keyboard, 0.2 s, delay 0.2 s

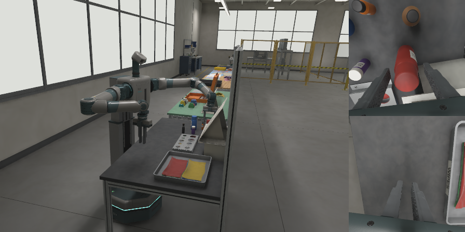R -202 674 1589, -1 100 0, 91 0 -41, 20. L 339 721 2151, -5 98 -17, 96 0 -28, 76. Base. Camera 832, 1 29 96, 100 -3 0

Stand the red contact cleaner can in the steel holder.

L> d1 f1 w1
